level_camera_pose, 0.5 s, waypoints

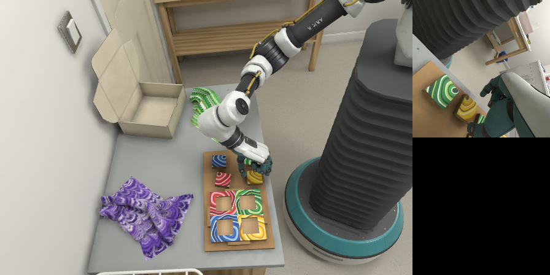R 66 751 443, 1 94 -33, 100 -1 0, 35, tips 15 12 125, 15 81 126, 6 44 75, -10 40 67, -22 39 59. Base. Camera 1602, -9 78 61, 99 11 0
R517688361501594467600499500035t500500500i500500500m500500500r500500500l500500500 B500500500

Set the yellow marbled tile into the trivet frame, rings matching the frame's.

R517694361500595467600500500035t500500499
